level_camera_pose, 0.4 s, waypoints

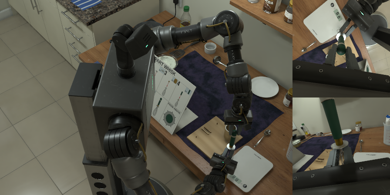R 337 1412 963, 47 2 88, 88 0 -47, 13. L 337 1293 965, -2 100 -3, -100 -1 4, 24. Base. Camera 1570, -3 74 67, 100 4 0
R584853491547502588588500453013 L584823491498600497400499504024 B500500500

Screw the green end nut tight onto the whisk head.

R584853491547502588588501453000 L584824491499600497443502582000
